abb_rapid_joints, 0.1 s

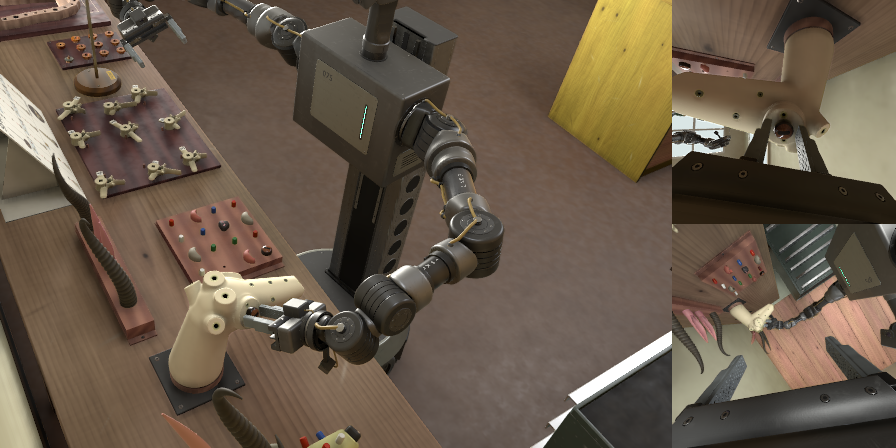R joints 53 89 -35 107 -36 69 96, 409 -375 326, 6 98 -19, -93 13 36, 110. L joints 101 52 -108 63 -31 61 49, 669 349 209, 24 -87 -42, 96 16 21, 34. Torso joints 648. Base. Camera 1166 901 1162, -56 -46 -68, -72 68 13
T_ROB_R: MoveAbsJ [52.7,88.8,-34.7,106.8,-36.1,68.6,95.5], vmax, fine, tool0;
T_ROB_R: g_MoveTo 110.0;
T_ROB_L: MoveAbsJ [101.3,52.4,-107.6,63.3,-30.6,61.2,49.2], vmax, fine, tool0;
T_ROB_L: g_MoveTo 34.2;
Set_torso [648.1];
Set_base [0.0,0.0,0.0];

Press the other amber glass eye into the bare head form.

T_ROB_R: MoveAbsJ [57.3,86.4,-33.8,105.9,-47.6,67.7,87.9], vmax, fine, tool0;
T_ROB_L: MoveAbsJ [101.9,52.6,-108.2,62.8,-30.9,62.1,48.8], vmax, fine, tool0;
T_ROB_L: g_MoveTo 40.2;
